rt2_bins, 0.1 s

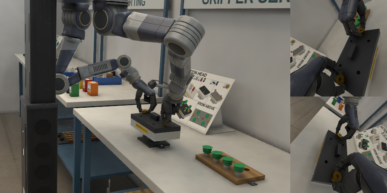R 355 -159 119, 0 0 -100, 31 95 0, 21, tips 14 27 124, 24 64 126, 6 63 124, -10 41 58, -21 40 52. L 356 38 119, 0 0 -100, -79 61 0, 21, tips 15 -28 124, 24 -65 125, 6 -63 125, -10 -40 58, -21 -40 53. Base. Camera -359 -1336 514, 45 87 -21, 89 -45 6

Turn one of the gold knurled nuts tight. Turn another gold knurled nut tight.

0 128 129 128 128 129 108 239 128 128 128 128 128 128 128 128 128 128 128 128 128 128 128 128 128 128 128 128 109 239 128 128 128 128 128 128 128 128 128 128 128 128 128 128 128 128 128 128
